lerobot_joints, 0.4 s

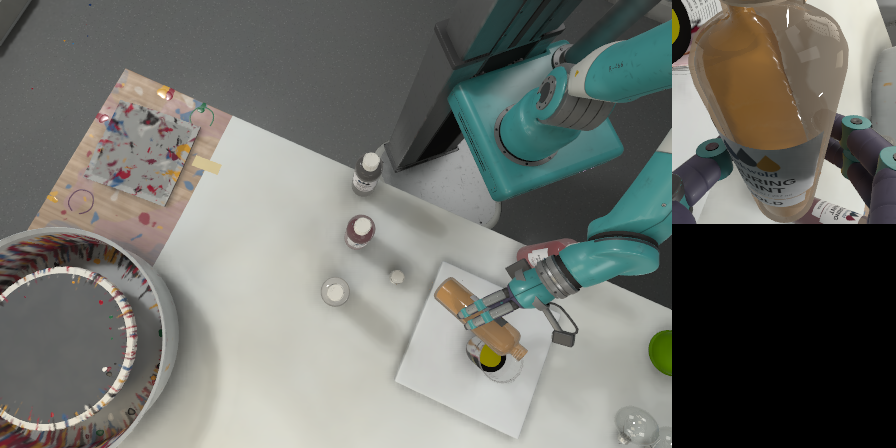R joints 30 8 129 101 -40 -30, 347 -315 997, 20 -77 -61, -17 -64 75, 40, tips 0 -30 122, 10 23 123, -10 26 123. Torso joints 504. Camera 215 -517 1611, -15 7 -99, 35 94 1
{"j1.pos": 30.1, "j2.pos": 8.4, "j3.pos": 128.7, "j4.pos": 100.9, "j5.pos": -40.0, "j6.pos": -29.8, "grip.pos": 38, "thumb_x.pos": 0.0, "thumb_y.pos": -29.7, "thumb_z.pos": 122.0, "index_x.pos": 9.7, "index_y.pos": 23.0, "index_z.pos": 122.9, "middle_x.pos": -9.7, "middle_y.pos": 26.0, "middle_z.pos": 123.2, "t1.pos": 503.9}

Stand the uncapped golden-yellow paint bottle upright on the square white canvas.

{"j1.pos": 33.4, "j2.pos": 3.2, "j3.pos": 134.7, "j4.pos": 81.0, "j5.pos": -29.0, "j6.pos": -5.3, "grip.pos": 24, "thumb_x.pos": 0.0, "thumb_y.pos": -17.3, "thumb_z.pos": 119.5, "index_x.pos": 9.7, "index_y.pos": 14.6, "index_z.pos": 120.9, "middle_x.pos": -9.7, "middle_y.pos": 14.7, "middle_z.pos": 120.9, "t1.pos": 504.0}
